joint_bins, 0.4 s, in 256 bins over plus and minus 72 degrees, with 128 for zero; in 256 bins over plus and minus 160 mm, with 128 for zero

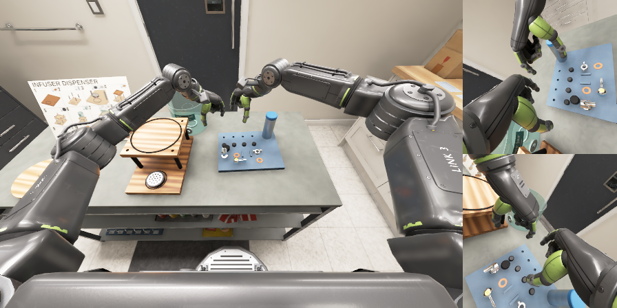R joints 95 23 -99 71 95 -46 18, 622 -31 208, -8 16 -98, 84 54 2, 51, tips 15 2 124, 15 92 125, 6 43 74, -10 40 66, -22 39 59. L joints 74 25 -64 73 73 -67 -5, 615 70 188, 0 1 -100, -68 73 1, 51, tips 15 -2 124, 15 -92 125, 6 -43 74, -10 -41 66, -21 -39 60. Torso joints 459. Base. Head 0 52. Camera 101 -4 601, 62 0 -79, 0 -100 0

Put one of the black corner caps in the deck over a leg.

128 128 128 128 128 128 128 135 128 128 128 128 128 128 128 128 128 128 128 128 128 128 128 128 128 128 128 128 128 128 137 128 128 128 128 128 128 128 128 128 128 128 128 128 128 128 128 128 94 128 128 128
